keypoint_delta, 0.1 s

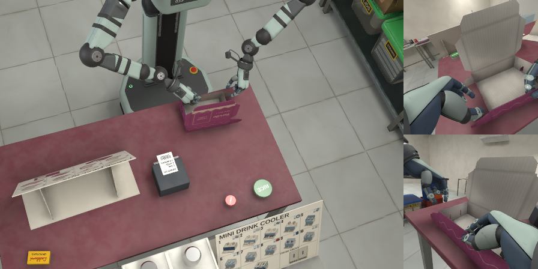R 180 1828 1064, 62 73 28, 52 -13 -84, 0, tips 12 36 104, 17 45 105, 2 41 104, -11 38 101. L 312 1793 1081, -50 86 -12, -37 -9 92, 14, tips 12 -21 105, 13 -58 105, 6 -37 63, -9 -34 55. Base. Camera 1876, 10 90 44, 99 -11 0

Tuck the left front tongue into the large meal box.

R500502500496502504501501497t498533479i499475484m502491495r500499500 L498500502510508512503504500t500500500i500500501m500500500r500500500 B500500500
